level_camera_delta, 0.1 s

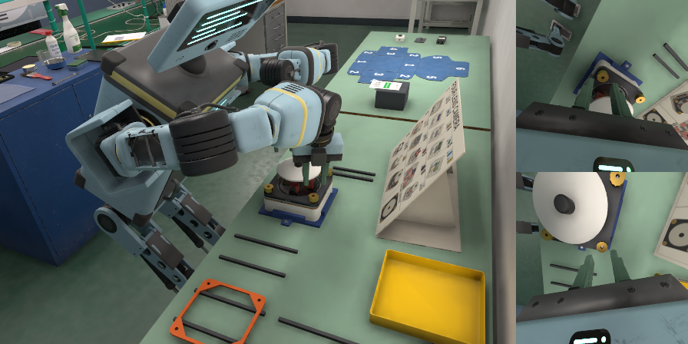R 97 564 816, -3 99 12, 100 3 0, 31. L 31 570 995, 4 99 -12, 100 -4 -5, 31. Base. Camera 700, -4 55 84, 100 7 0

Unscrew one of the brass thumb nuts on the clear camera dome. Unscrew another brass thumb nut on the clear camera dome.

R500512501500508502500 L501517498500502500500
